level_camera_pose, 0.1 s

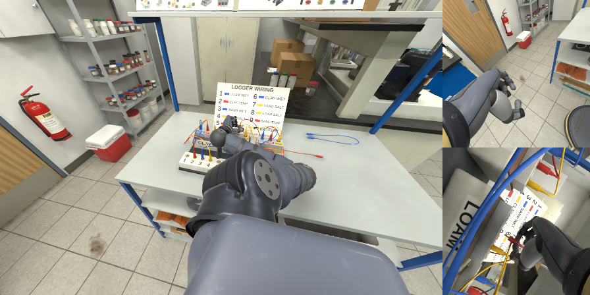R 101 422 627, 85 24 48, -50 6 86, 0, tips 18 35 106, 19 56 107, 7 45 63, -11 43 56, -22 42 51. L -507 329 -266, 24 94 25, 72 1 -70, 14, tips 17 -27 107, 17 -68 108, 6 -43 74, -10 -41 66, -21 -39 60. Base. Head -76 42. Camera 573, 0 67 74, 100 0 0
R525605407585524548450506586000t500500500i500500500m500500500r500500500l500500500 L373582183524594525572501430014t500500500i500500500m500500500r500500500l500500500 B500500500 E500500

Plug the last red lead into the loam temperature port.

R525606407t503517491i503483489 Ll501500500 E501500
